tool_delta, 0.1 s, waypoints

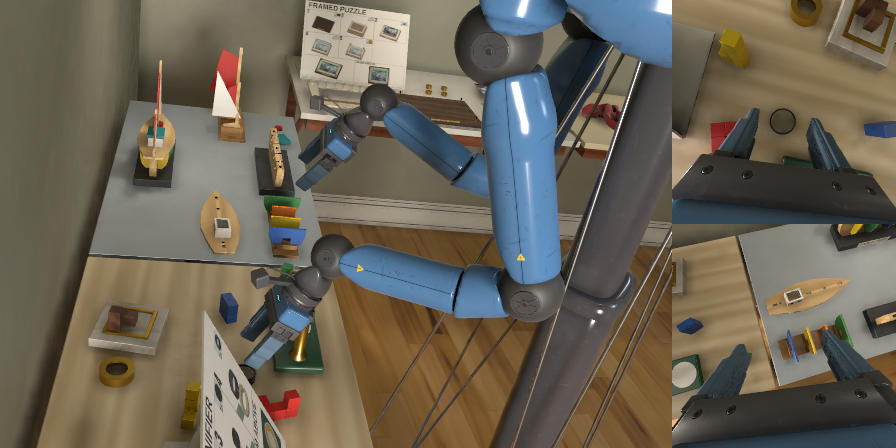R 47 667 1400, -55 83 10, -2 -14 99, 94. L -7 819 982, -49 86 -11, -20 1 98, 62. Base. Camera 895, 8 49 87, 99 -17 0

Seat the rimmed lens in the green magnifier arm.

R501500500 L501500500500500500500 B500500500
